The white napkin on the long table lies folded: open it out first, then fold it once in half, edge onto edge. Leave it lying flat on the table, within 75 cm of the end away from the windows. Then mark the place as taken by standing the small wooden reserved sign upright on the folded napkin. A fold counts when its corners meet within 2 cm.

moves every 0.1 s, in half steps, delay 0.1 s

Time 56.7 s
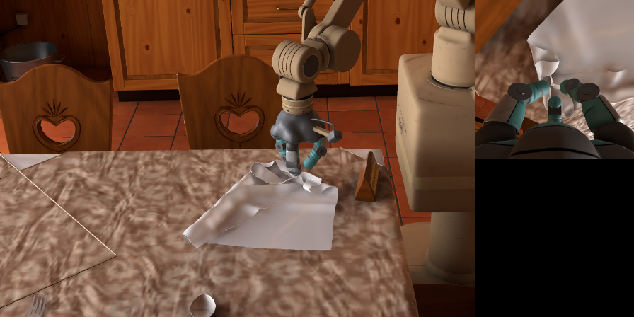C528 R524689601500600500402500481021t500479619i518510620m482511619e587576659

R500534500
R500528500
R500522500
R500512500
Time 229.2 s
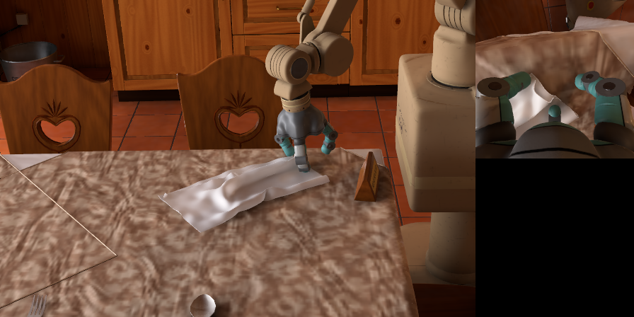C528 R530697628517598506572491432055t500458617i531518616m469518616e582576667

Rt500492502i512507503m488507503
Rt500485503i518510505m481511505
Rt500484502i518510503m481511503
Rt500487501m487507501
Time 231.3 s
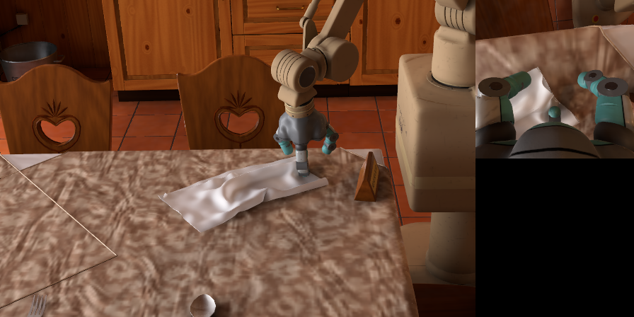C528 R530695624511597521577505436072t500453619i540523620m461523619e584577662

Rt500505499i494496498m505497499
Rt500510498i487493496m511494497
Rt500500501i500500501m499501501
Rt500498501i503502501
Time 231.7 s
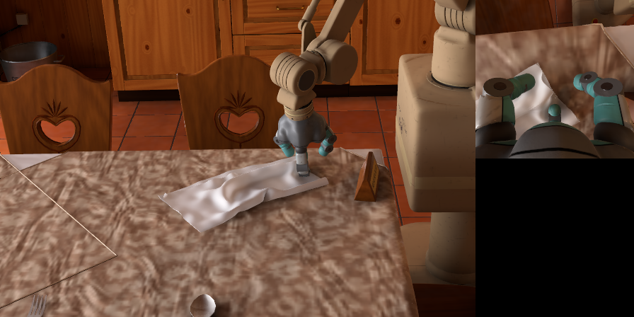C528 R529696624512597523578506437055t500460618i532519618m468519618e583578661

hold
hold
Rm496502501
R498502501497502497500m495503501
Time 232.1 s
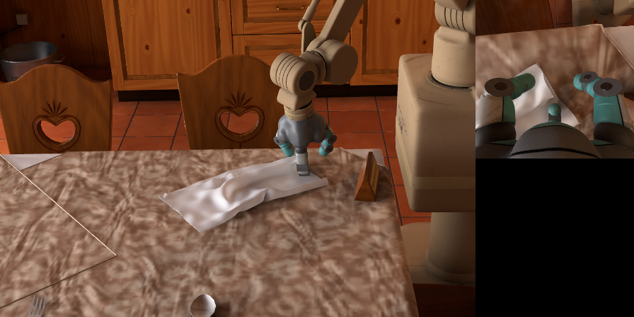C528 R529696624512597523578506437063t500457620i537521619m466520619e583578661

R499504503488502489500m495503502
R499506503480502485500m495503502
R499508503478504484500m494503502
R501508502483502487500t500497500i503502500m491505501
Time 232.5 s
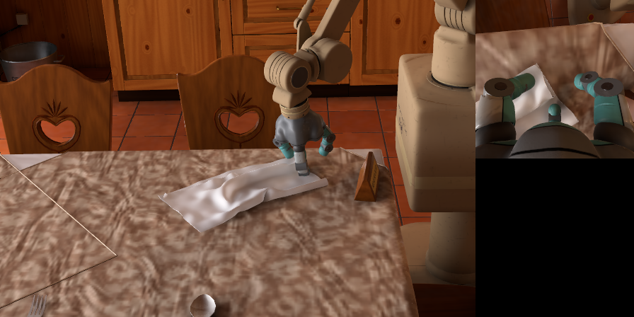C528 R529696624518597515577496436064t500457620i537522619m465520619e582578663

R502506499491500492500t500495500i505503500m488507501
R507506496497500499500t500496500i502501500m491505501
R506506494499500503500t500493501i504502501m490506501
R506506494499500503500i502501500
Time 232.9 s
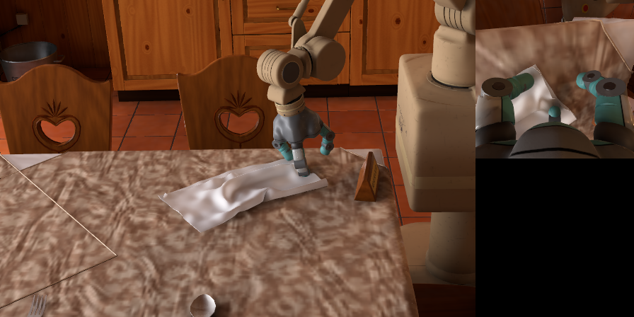C528 R529696624523597507576487436072t500455619i540523619m459524619e580578665

R506506494498500501500t500491501i505503500m489507500
R507506496498500501500t500493501i502501500m491505500
R505508496t500490500i505503500m489506499
R505508496500500500500t500492500i503501500m493504500
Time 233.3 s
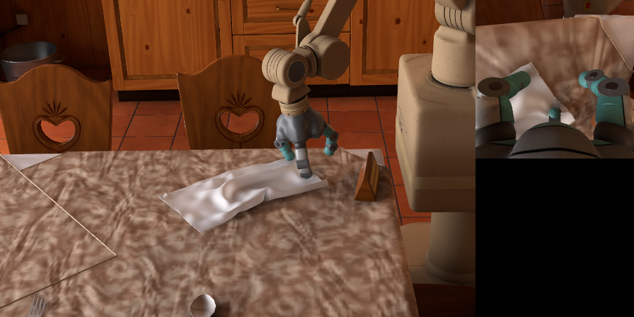C528 R531696623520598506576488436082t500450619i544525620m453527620e582577665

R505508496499500503500t500489500i505503500m491505499
R504506494i503502500m493504500
R506506494t500487500i505503500m490506500
R505506496500500500500t500486499i506503500m491505499
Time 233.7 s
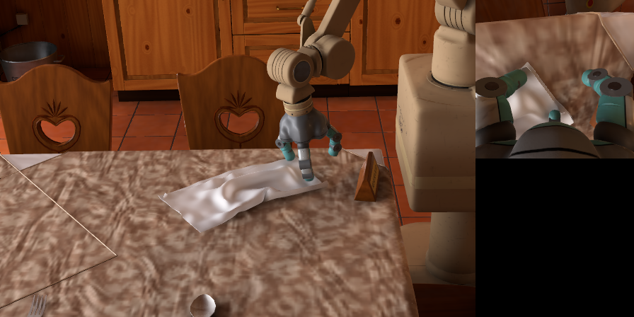C528 R532696622518598506576490436094t500443619i548528620m448530619e583576664

R505506496t500486499
hold
hold
hold
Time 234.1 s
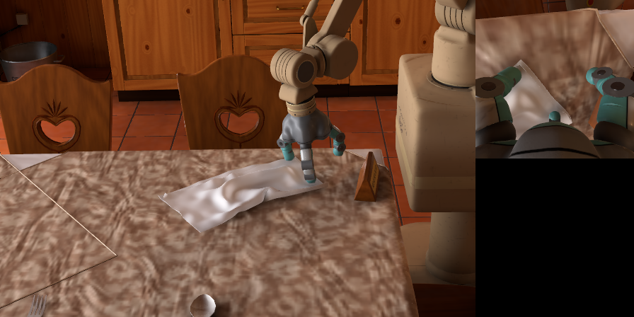C528 R533696621517598505576490436105t500436620i553530620m445532619e584576664

R500506500499500498500t500499500i498499500m501500501
Rt500504500i493496500m507496501
Rt500509500i489494499m511493500
Rm511494500
R502506499t500508500
Rt500508500i496498500m506497500
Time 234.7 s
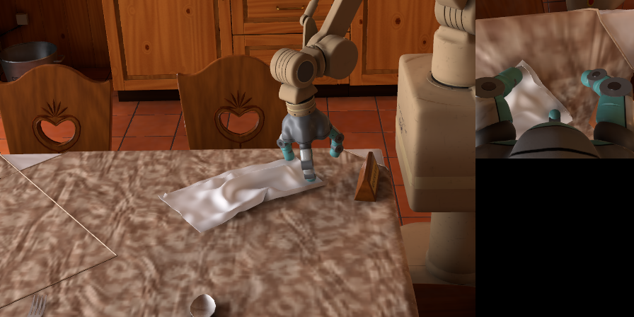C528 R532696622517598505576491436089t500440619i544525619m454527619e584576664

R502506499499500498500i498499500
hold
Rt500505500
R501504497
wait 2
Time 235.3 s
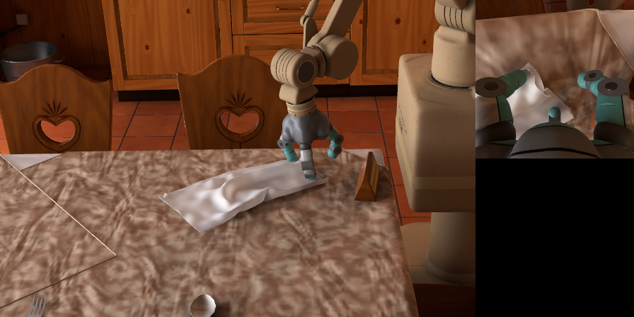C528 R533697621517598506576491436080t500446619i542524619m457525619e584576664

R502504499
Ri501500500m499500500
R502490499
R502472499
R494452496498496501500t500500501i502501500m499501500
R484440491497490503500t500501500
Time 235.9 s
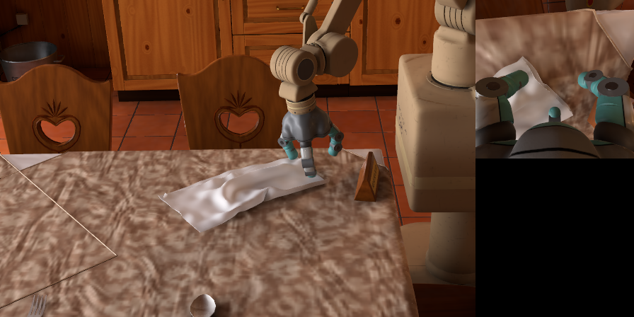C528 R533694621517598505576490436079t500448619i542524619m457525619e585575665

R463440479497486505500t500497500i505503501m496502500
R440448465496484508500t500501500i502501501m499501500
R422462456496484508500
R415474453497484509500t500501500
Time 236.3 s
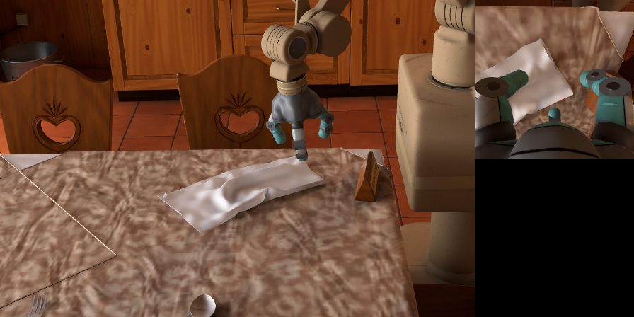C528 R525682617513599505582492444084t500447620i545526620m455526619e588572667

R411482450495482510500t500503500i496498500m503498500
R411490448495482510500m504498500
R409496450495484510500t500501500i499500500m501500500
R411500450495484510500t500503500i498499500m502499500
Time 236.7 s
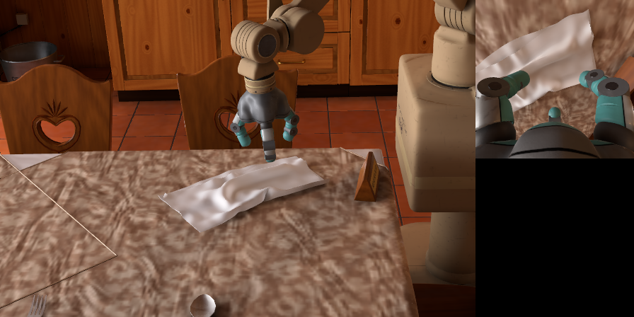C528 R504677604506600503590496456078t500450620i543525620m457525619e578583661

R420502455496484508500t500505500i495497500m504498500
R430504460496486508500t500505500
R454504475497492505500t500505500i495497500m504498500
R482502489t500503500i498499500
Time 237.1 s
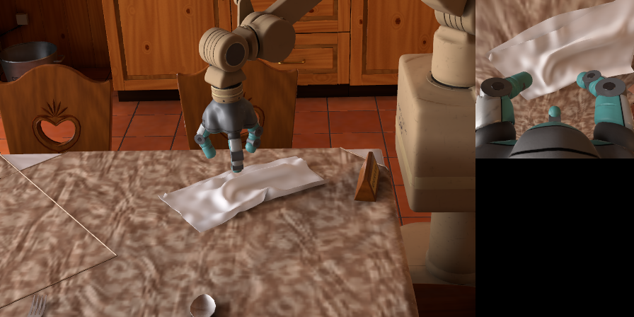C528 R488677595501600501594499466071t500454620i539523620m460523620e571594656

R497500499499498503500t500506498i492495497m508495498
Rt500502500i499499500m501499500
Rt500503499i497498499m503498499
Rt500498501i503502501m498501501
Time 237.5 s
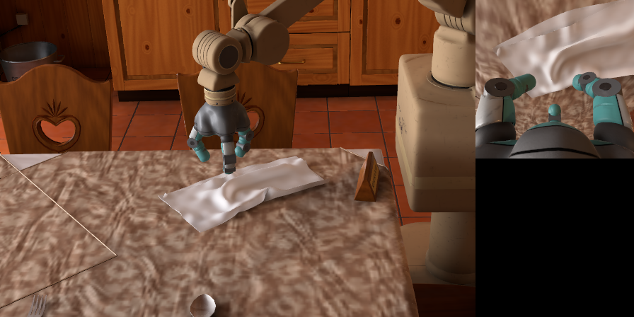C528 R487677594500600501595500468061t500459619i534520619m465520619e571595656

R509500503500508500500
R522502509500518500500
R532504514500524500500t500497500i503502500m497502500
R537506517500528500500t500499500i501500500m499500500
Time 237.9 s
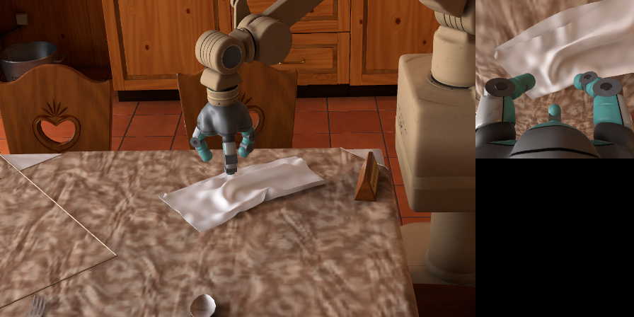C528 R490678596500600500591500459065t500457620i537521620m463521620e573591657

R539510516500530500500t500497500i503502500m497502500
R541512516500532500500t500499500i501500500m499500500
R539518514500532500500t500496500i504502500m497502500
R535524516500532500500t500496500m497502500
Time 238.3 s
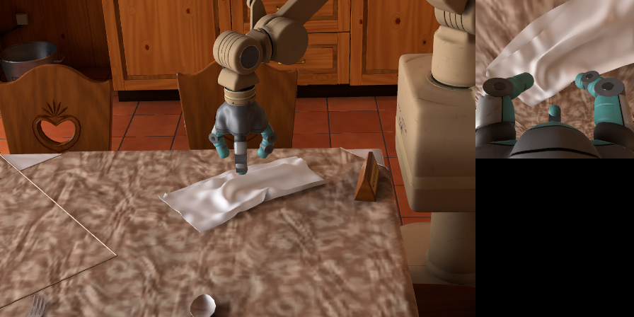C528 R498681599499600500580501440069t500455620i539522620m461522620e577585659

R530532513502532499500i503502500m497502500
R525536511502532499500
R517538507499530498500
R511538507499528498500
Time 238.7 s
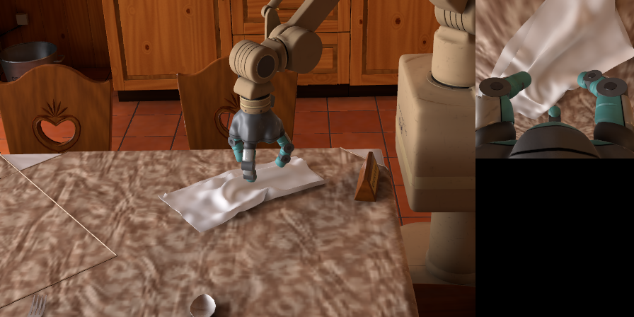C528 R504688602499600501563501422076t500451620i542524620m458524620e578585659

R506532504500524500500
R504526501500520500500
R502520499500512500500
R500518500
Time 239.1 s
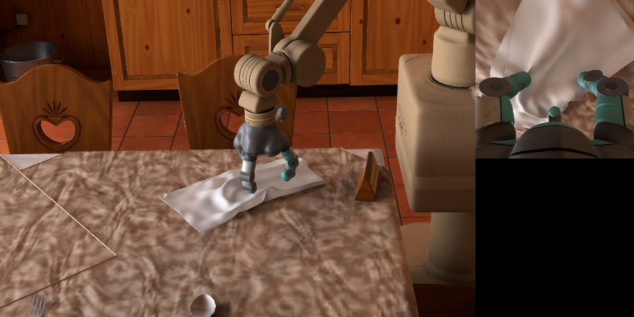C528 R505695602500600500549500413076t500451620i542524620m458524620e576587657

R500518500
R501518502
R499510503t500496500i504502500m496502500
Rt500499500i502501500m499501500
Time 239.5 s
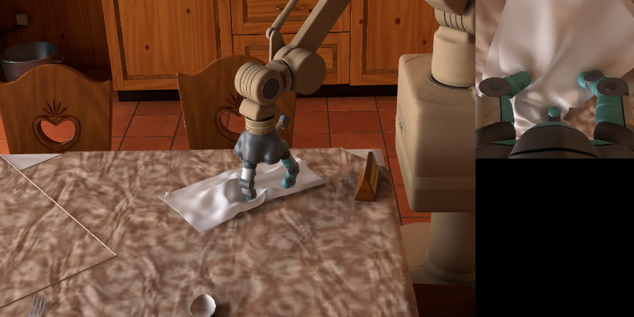C528 R505698602500600500548500412077t500451620i542524619m458524619e575588657

R499508503t500496500i505503500m496502500
R497508503t500498500i503502501m497502501
R497506503t500494500i507504501m494504501
R497506503t500497500i505503501m496502501
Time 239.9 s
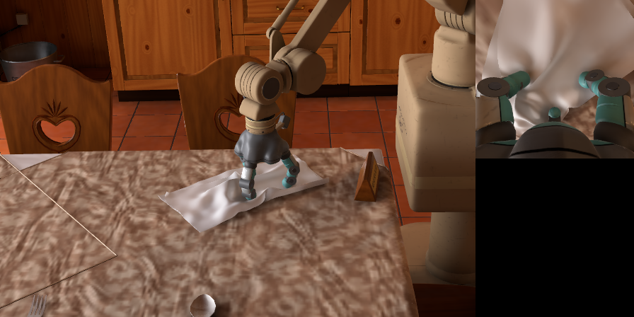C528 R505698603500600500548500412080t500449619i543525619m457525619e575588657

R497508505t500494500i508505500m493504500
Rt500497500i506504500
R497508503t500493500i509505500m491505500
R497506503t500496500m493504500
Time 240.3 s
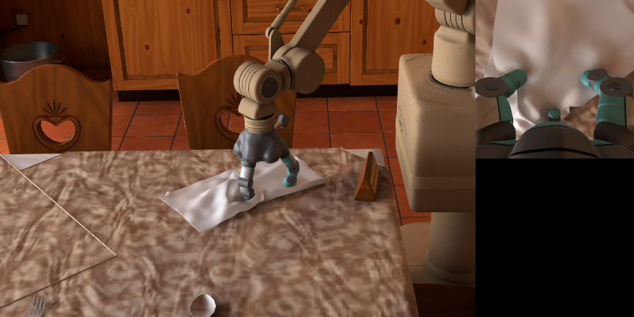C528 R505698603500600500548500412088t500445619i547527619m454527619e575588657

R497506503t500493500i510506500m490506500
Rt500496500m491505500
R497506503t500493500i512507500m488507500
Rt500491499i513508499m485508499
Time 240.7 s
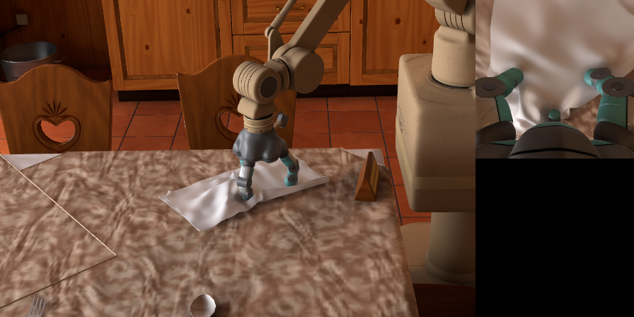C528 R505698604500600500548500412098t500440620i551530619m450529619e575588658

R499508503t500487499i516509498m483510498
R499508503t500488499i517510496m482510496
Rt500497500m483510495
R500504500i511506496m494503498
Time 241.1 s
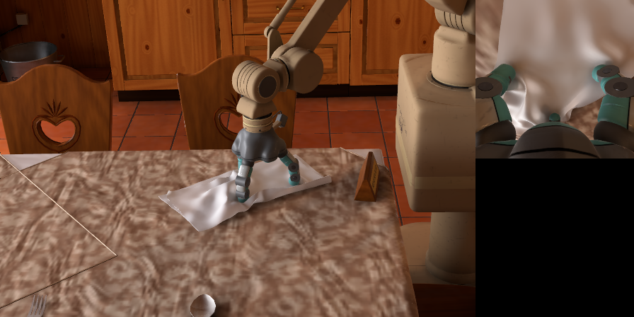C528 R504698605500600500548500412129t500427619i565538619m434538618e574588658

Rt500504501i498499501m505497502
Rt500510502i485491505m517490506
Rt500515502i476486505m524486505
Rt500516502i476486504m523486504
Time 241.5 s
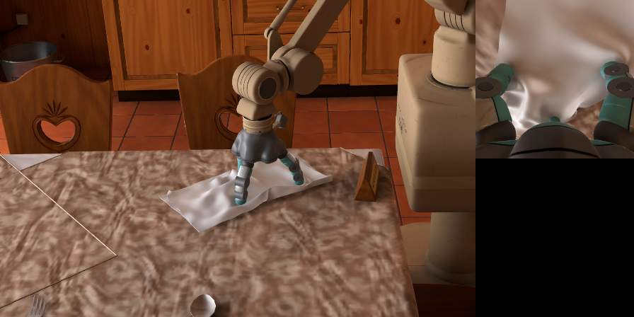C528 R504698605500600501548501412128t500429619i566538619m434538618e575588658

Rt500510501i482490502m518490502
Rt500504500i489494500m510494500
Rt500500499i494497499m505497499
Ri497498499m503499499
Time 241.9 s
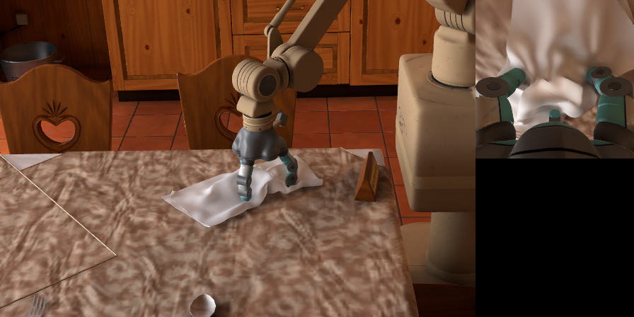C528 R504697605500600499548499412097t500443621i552530621m448530621e575588658

Rt500500499i498499499m502499499
Rt500501499
R498502501i498499500
R498480501i498499500m502499500
R500456500
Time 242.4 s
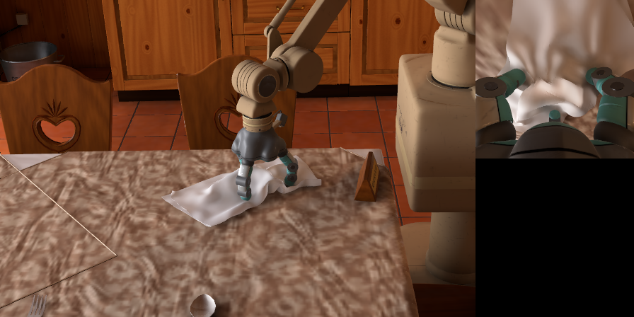C528 R504696605500600500548500412095t500443619i551529620m449529620e575587658

R502442499t500496500i501501500m499501500
R501444497500496500500
R501458496500486500500t500494500i505503500m495503500
R502472493500474500500t500498500i502501500m498501500
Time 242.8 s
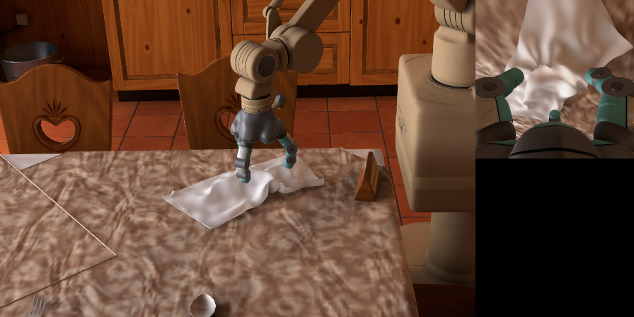C528 R504686604500600500550500414098t500440619i551530620m449530620e578583660

R503480484500468500500t500496500i504502499m496502499
R504484480500464500500t500498500i502501499
R502486476500464500500t500495500i505503500m495503500
R502488474500464500500t500498500i502501500m498501500
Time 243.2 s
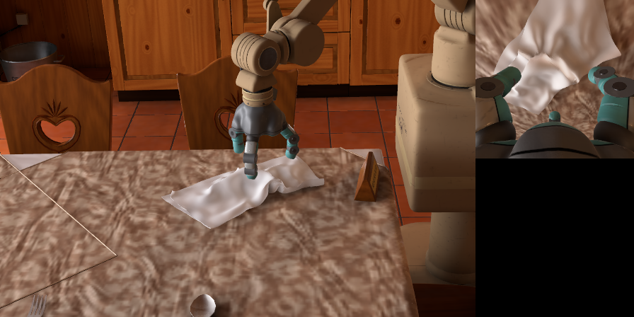C528 R505682601500600501570500429106t500437619i555532619m445532619e580582660

R504492473500464500500t500496500i504502500m496502500
R506492473500464500500t500498500i501501500m499501500
R506494473498464501500t500495500i504502500m496502500
R506494473498464501500t500498500i502501500m498501500
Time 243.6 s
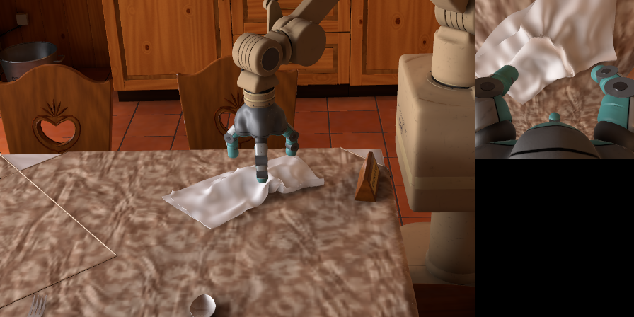C528 R506680594500600500588500453115t500432620i558534620m441534620e580583657

R504496473500464500500t500495500i504502500m496502500
R503496472500464500500t500498500i502501500m498501500
R505496471500464500500t500495500i504503500m496503500
R506496473500464500500t500498500i502501500m498501500
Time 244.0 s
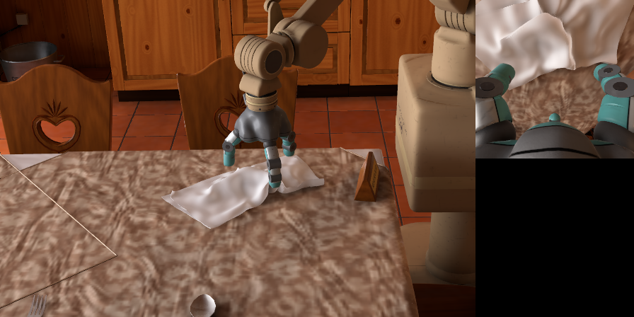C528 R506679589500600500597500476121t500429620i561535620m439535620e580585655

R504498475500468500500t500496500i504502500m496502500
R504498480498474501500t500493500i506504500m494504500
R501498489498486501500
hold
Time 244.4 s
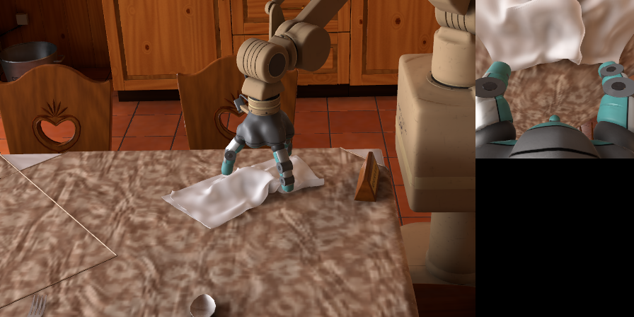C528 R507679584500600500600500498133t500422620i568539620m432539620e581587653

hold
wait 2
Rt500495497i504503497m496503497
Rt500487491i512507491m488507491
Rt500481485i517510485m483510485
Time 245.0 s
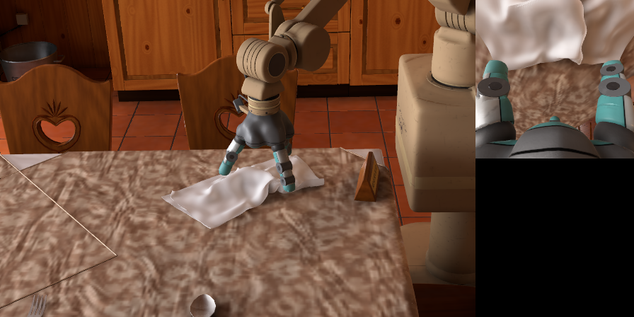C528 R507679584500600500600500498133t500417618i571541619m429541618e580587652

Rt500482485i516509484m484509484
hold
hold
hold
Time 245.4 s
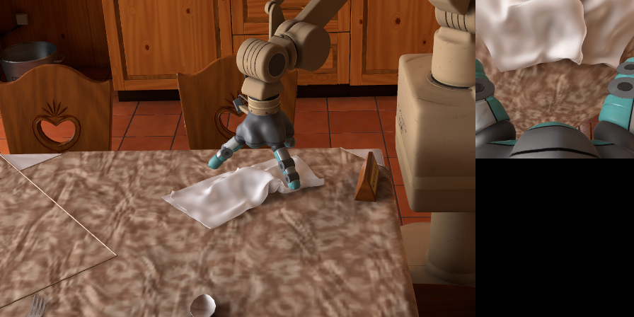C528 R507679584500600500600500498133t500398603i586550606m415549607e580587652

Rm495503495
R503500501t500502502i501501498m498501498
R504502505497500499500t500501501i502501498m500500501
R507502508t500503503i498499502m509495509
R506502511497498497500i501501498m502499502
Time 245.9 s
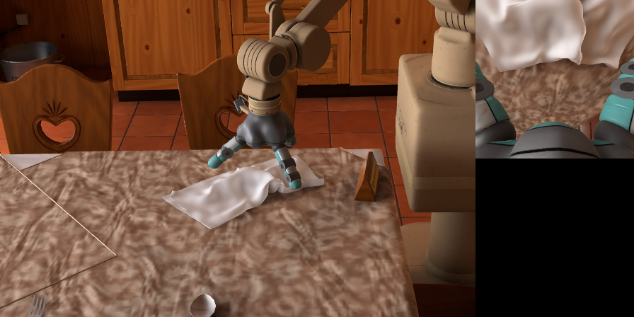C528 R508679584500600499600500498133t500398603i587550605m413550605e581586653

R508502510495498497500t500505505i498499502m503498503
R506502511t500505505i498499502m503499502
R508502510497500497500t500507506i494497506m504498504
R507502508495500497500t500504503i496498504m504498504
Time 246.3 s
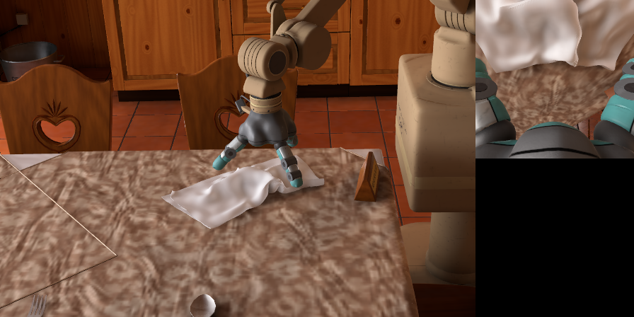C528 R509680587502600496600498499133t500403608i585549607m418547610e581584655

R505502509495498497500t500505504i495497505m504498504
R506502511t500505503i493496505m504497503
R506502511497500497500t500507505i491495507m506497504
R508502510495500497500i491495507m507496505
